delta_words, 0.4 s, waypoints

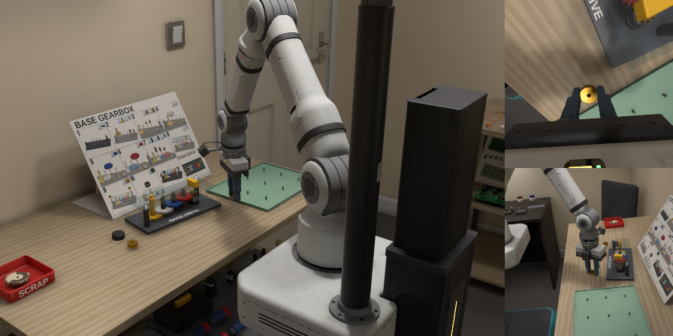R -54 695 1520, 1 100 0, -37 0 93, 25. Base. Camera 1511, 0 37 93, 100 0 0

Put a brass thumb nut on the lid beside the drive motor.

R left 57 up 53 away 34 ccw 41 close 25 B500500500
